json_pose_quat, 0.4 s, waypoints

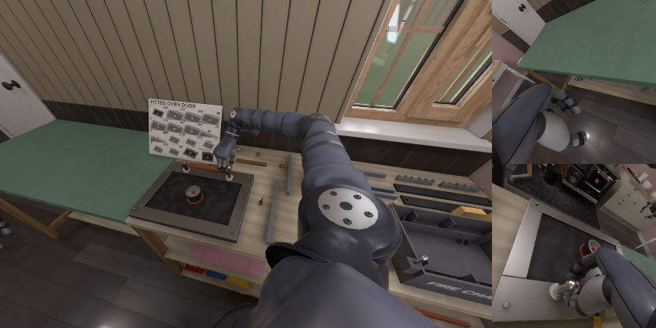R 497 -424 98, -1 -1 -100, -6 100 -1, 18, tips 15 30 124, 24 62 125, 7 63 125, -9 40 59, -21 40 54. L 738 207 154, 0 0 -100, -97 22 0, 29, tips 15 -24 125, 24 -69 125, 6 -69 126, -10 -40 66, -21 -39 60. Base. Head -51 42. Camera 102 -65 596, 47 -57 -67, -77 -63 0
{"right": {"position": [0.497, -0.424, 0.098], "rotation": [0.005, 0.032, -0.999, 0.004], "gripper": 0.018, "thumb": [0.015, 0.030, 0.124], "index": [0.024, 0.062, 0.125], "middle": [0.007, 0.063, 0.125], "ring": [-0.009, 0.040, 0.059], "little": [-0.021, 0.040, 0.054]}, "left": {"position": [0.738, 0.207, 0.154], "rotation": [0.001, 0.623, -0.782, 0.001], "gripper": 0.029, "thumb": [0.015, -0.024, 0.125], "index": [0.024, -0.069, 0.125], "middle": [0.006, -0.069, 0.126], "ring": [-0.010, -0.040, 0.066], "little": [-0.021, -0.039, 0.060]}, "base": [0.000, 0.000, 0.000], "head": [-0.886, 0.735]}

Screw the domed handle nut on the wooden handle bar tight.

{"right": {"position": [0.497, -0.425, 0.098], "rotation": [0.005, -0.367, -0.930, 0.003], "gripper": 0.002, "thumb": [0.019, 0.064, 0.109], "index": [0.021, 0.045, 0.119], "middle": [0.005, 0.045, 0.117], "ring": [-0.010, 0.042, 0.056], "little": [-0.021, 0.041, 0.052]}, "left": {"position": [0.738, 0.207, 0.153], "gripper": 0.030, "ring": [-0.010, -0.040, 0.065], "little": [-0.021, -0.039, 0.059]}}
